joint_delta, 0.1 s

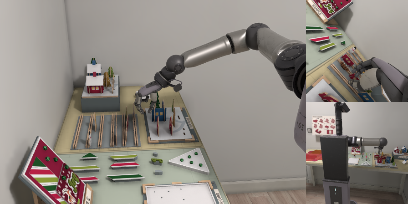R joints 53 99 108 101 -92 -30 5, 445 -447 110, 6 -1 -100, 100 0 6, 14, tips 12 26 105, 20 53 105, 5 53 105, -8 34 55. Torso joints 796. Base. Camera 530 537 614, -10 -90 -43, -99 11 1

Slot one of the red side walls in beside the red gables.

R530357525379455424504501t500500500i500501500m500500500r500500500 B500500500
